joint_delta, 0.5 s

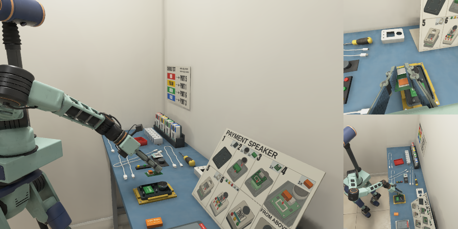R joints 42 66 71 132 -138 45 -104, 542 199 913, 62 35 -70, 62 -76 18, 25. Torso joints 367. Base. Camera 898 -671 1348, -30 93 -22, 95 31 0

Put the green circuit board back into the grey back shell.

R626523465481504323444476 T501 B500500500
